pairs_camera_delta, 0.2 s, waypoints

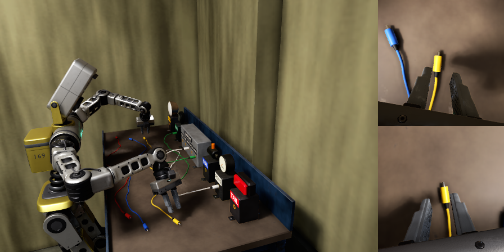R -55 310 1063, 33 94 0, -71 24 -67, 28. L -292 39 1868, -10 73 67, 95 -14 29, 28. Base. Camera 699, -4 -94 -33

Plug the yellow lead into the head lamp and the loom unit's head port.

R: position x=-3 y=+5 z=-1 rotation rx=+0.9 ry=+3.6 rz=+0.3 | L: position x=-6 y=+4 z=+8 rotation rx=-0.2 ry=-4.7 rz=-1.6 | base forward=+0 left=+0 turn_left=+0.0
